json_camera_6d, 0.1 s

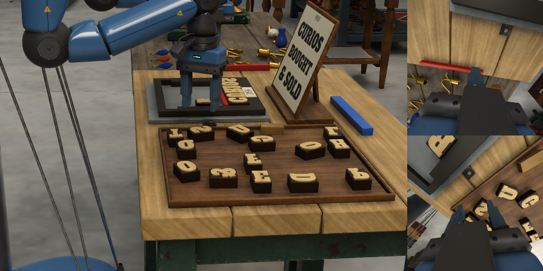R -6 -70 1450, -2 93 37, 93 16 -34, 54. L 31 -250 1897, -2 93 36, -99 2 -11, 0. Base. Camera 536, 2 -93 -36
{"right": {"position": [-0.006, -0.070, 1.450], "rotation": [0.372, -0.336, 0.865, 0.928, 0.156, -0.339], "gripper": 0.054}, "left": {"position": [0.031, -0.250, 1.897], "rotation": [0.112, 0.359, -0.927, -0.994, 0.023, -0.111], "gripper": 0.000}, "base": [0.000, 0.000, 0.000]}

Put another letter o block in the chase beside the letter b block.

{"right": {"position": [-0.013, -0.048, 1.394], "rotation": [0.556, -0.290, 0.779, 0.831, 0.219, -0.512], "gripper": 0.057}, "left": {"position": [0.032, -0.250, 1.897], "rotation": [0.112, 0.359, -0.926, -0.994, 0.023, -0.111], "gripper": 0.000}, "base": [0.000, 0.000, 0.000]}
